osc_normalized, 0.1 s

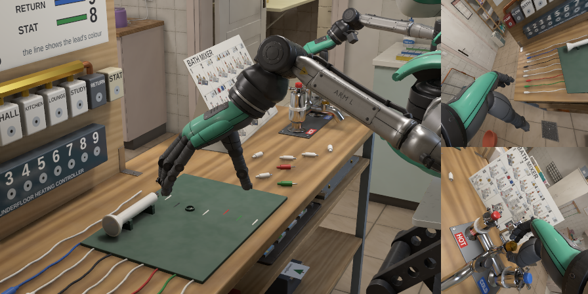R 552 -577 164, 18 -10 -98, 86 50 10, 28, tips 15 26 124, 24 68 125, 6 68 126, -10 40 65, -22 40 57. L 312 494 273, 1 0 -100, -88 -47 -1, 96, tips 15 12 123, 21 -106 124, 4 -106 125, -13 -107 122, -28 -104 102. Base. Camera -101 1195 648, 45 -81 -36, -88 -48 0

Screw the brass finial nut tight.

[-0.001, 0.000, -0.003, -0.001, 0.009, -0.006, 0.64, 0.000, 0.000, 0.000, 0.000, 0.000, 0.000, 0.000, 0.000, 0.000, 0.000, 0.000, 0.000, 0.000, 0.000, 0.000, 0.000, 0.000, 0.000, 0.000, 0.000, 0.000, -1.00, 0.000, 0.000, 0.000, 0.000, 0.000, 0.000, 0.000, 0.000, 0.000, 0.000, 0.000, 0.000, 0.000, 0.000, 0.000, 0.000, 0.000, 0.000]
